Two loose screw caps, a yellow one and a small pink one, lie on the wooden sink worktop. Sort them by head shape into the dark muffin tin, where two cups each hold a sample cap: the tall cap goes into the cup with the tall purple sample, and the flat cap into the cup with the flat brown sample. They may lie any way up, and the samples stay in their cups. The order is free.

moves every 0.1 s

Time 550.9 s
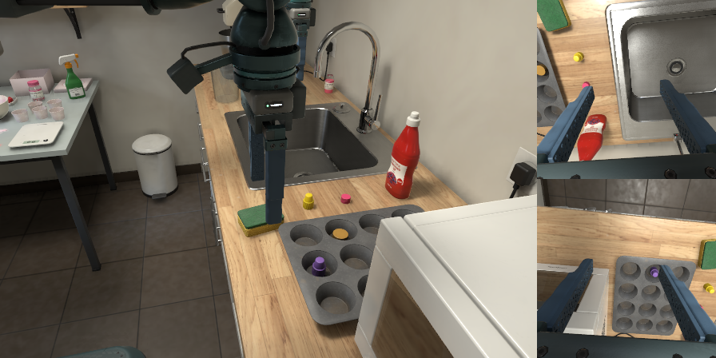C532 R502565344499600500477500597080e476502343 L518565468500600500477500597080e493502463

R499498500 L499498500500500500464
R494498499 L506498494
R487498498 L517498484
R480498496 L528498474
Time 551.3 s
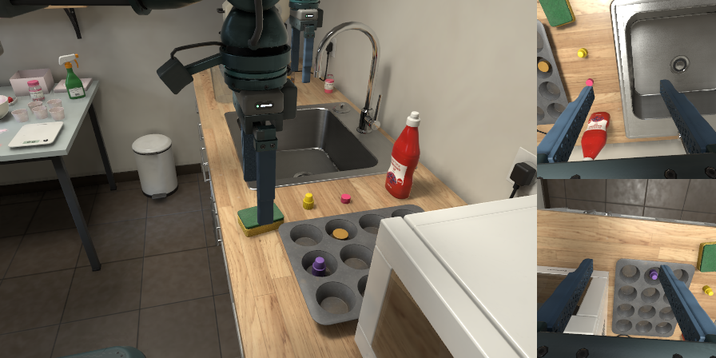C532 R499565344499600500477500597080e474502343 L522565465500600500477500597080e497502460

R475498494 L536498467
R472498494 L540498464
R472498494 L541498464
R474498495 L538498466
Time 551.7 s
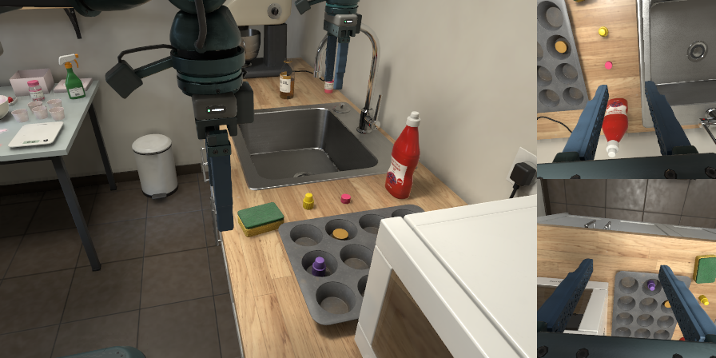C532 R487565341500600500477500597080e463502341 L541565448500600500477500597044e514502448

R476498495 L534498469
R480498496 L526498475
R486498498 L518498483500500499500
R491498499 L510498490
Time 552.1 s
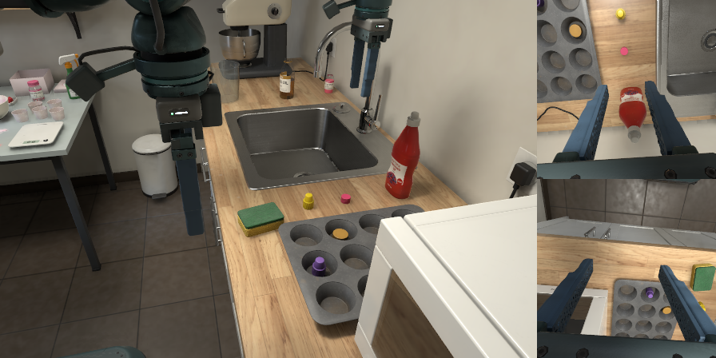C532 R480565339499600500477500597080e455502340 L552565439500600500477500597044e526502438

L503498497
hold
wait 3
R499499500
R499501500 L499501500
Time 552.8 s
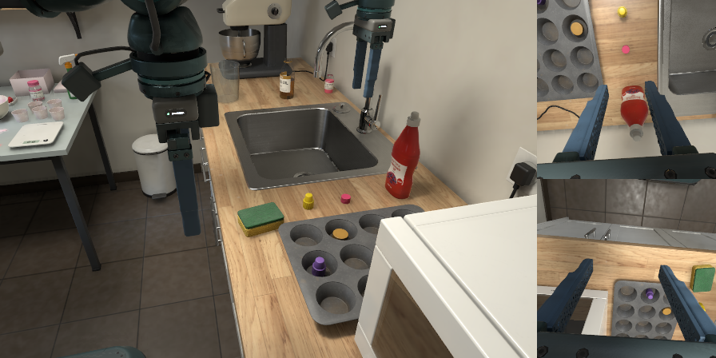C532 R479565339499600500477500597080e454502340 L553565438500600500477500597044e527502437

R499506500e501507500 L499505500e502507500
R499511500e500512500 L499510500e501512500
R499515500e500517500 L499515500e501517500
R499520501e500520500 L499519500e501520500
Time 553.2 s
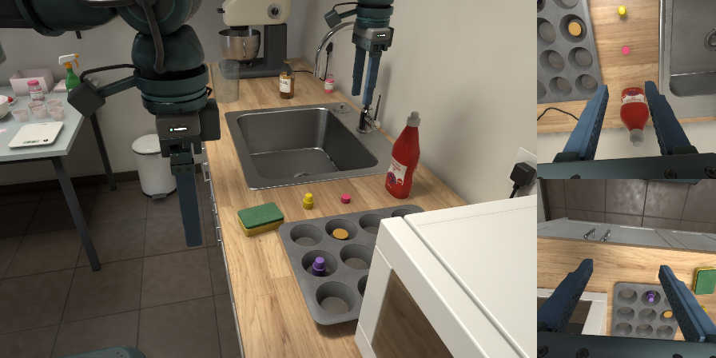C532 R480570339499600500477500597080e454507339 L553570438500600500477500597044e527507437

R499524501e500522500 L499524500e501522500
R499528500e500522500 L499527500e501522500
R498527500e500522500 L498527500e501522500
R498526500e500522500 L498526500e501522500
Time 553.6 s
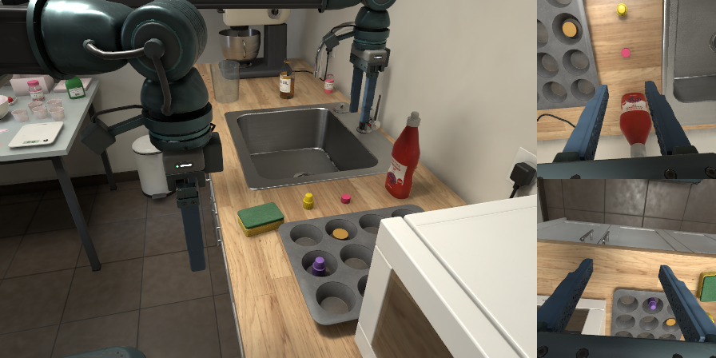C532 R480580339499600500477500597080e454517339 L553580438500600500477500597044e527517437

R499527500e500522500 L499527501e501522500
R499527500e501522500 L499526501e502522500
R499526500e500521500 L499526500e501521500
R499526501e500521500 L499526500e501521500
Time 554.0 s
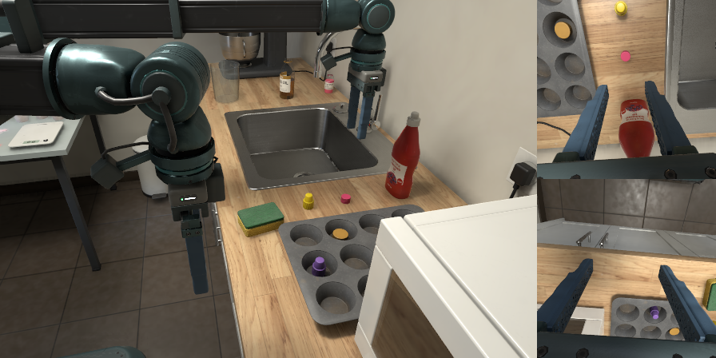C532 R480590339499600500477500597080e454527339 L553590438500600500477500597044e527527437

R499526501e500521500 L499525500e501521500
R499528500e500522500 L499527500e501522500
R499527500e500522500 L499527500e501522500
R499526500e500521500 L499526500e501521500
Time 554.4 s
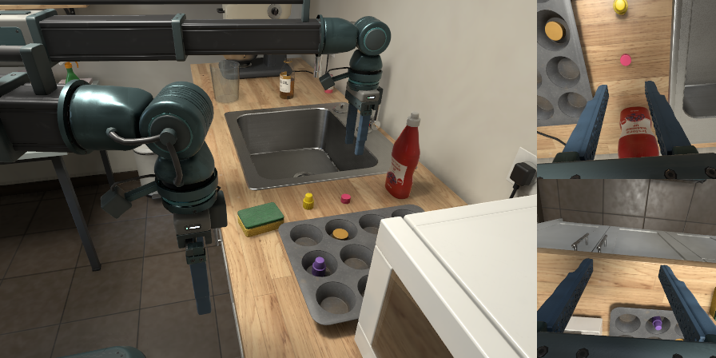C532 R480600339499600500477500597080e454537340 L553600438500600500477500597044e527537437

R498527500e500521500 L499527501e501521500
R498526500e500522500 L499526501e501522500
R499527500e500522500 L499527500e501522500
R499526500e501521500 L499526500e501521500
